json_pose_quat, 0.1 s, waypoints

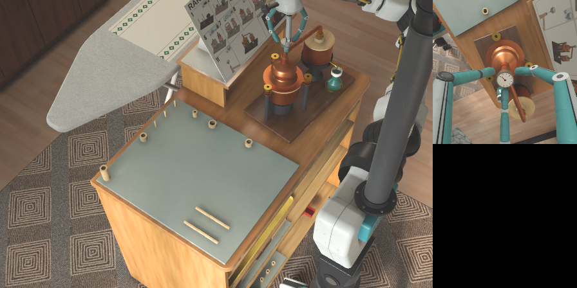R 479 -471 327, 0 0 -100, 56 -83 0, 42, tips 0 -27 199, 24 14 199, -24 14 199. Base. Camera -146 678 1615, 37 -45 -81, -81 -58 -4
{"arm": {"position": [0.479, -0.471, 0.327], "rotation": [0.000, -0.957, -0.291, 0.000], "gripper": 0.042, "thumb": [0.000, -0.027, 0.199], "index": [0.024, 0.014, 0.199], "middle": [-0.024, 0.014, 0.199]}, "base": [0.000, 0.000, 0.000]}

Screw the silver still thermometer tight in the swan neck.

{"arm": {"position": [0.479, -0.470, 0.356], "rotation": [0.000, -0.957, -0.292, 0.002], "gripper": 0.043}}
